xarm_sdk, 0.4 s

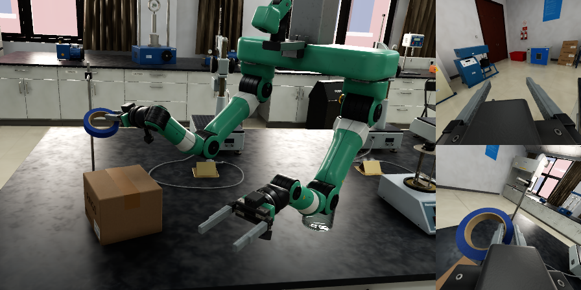R 447 -461 353, -4 -98 -18, -96 -1 27, 20. L 652 200 276, 99 0 -11, 0 -100 0, 80. Base. Camera 1192 630 711, -73 -60 -33, -65 75 6
right.set_servo_cartesian([446.8, -461.2, 353.3, 123.4, -71.3, -34.1])
right.set_gripper_position(214)
left.set_servo_cartesian([651.8, 200.3, 276.2, -178.8, -83.4, -1.0])
left.set_gripper_position(850)
base.move(0.0, 0.0, 0.0)

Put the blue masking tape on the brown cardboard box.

right.set_servo_cartesian([446.9, -410.6, 264.6, 165.9, -60.9, -65.4])
right.set_gripper_position(0)
left.set_servo_cartesian([652.0, 200.1, 276.4, -179.0, -83.4, -0.9])
base.move(-0.1, 0.1, 0.0)
